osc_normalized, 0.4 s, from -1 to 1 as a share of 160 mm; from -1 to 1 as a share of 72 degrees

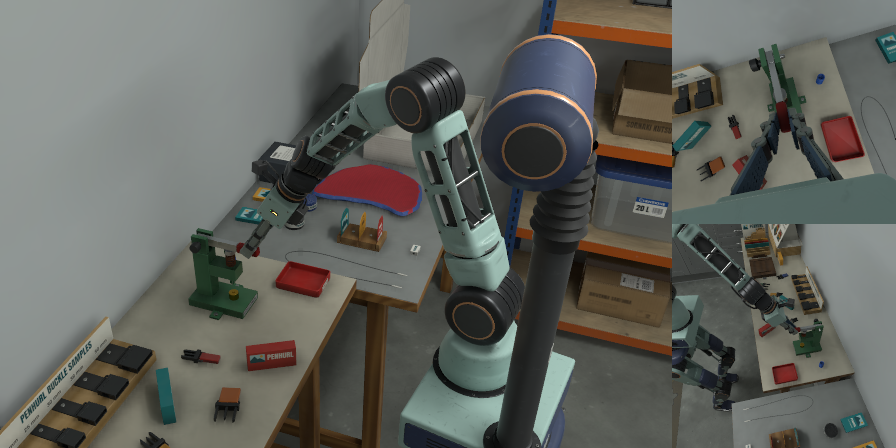R 564 -89 181, 51 8 -86, 16 -99 0, 18. Base. Camera -209 946 1121, 40 -72 -57, -87 -49 1

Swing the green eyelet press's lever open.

[0.049, 0.008, 0.243, -0.002, -0.007, 0.001, 0.78, 0.000, 0.000, 0.000]
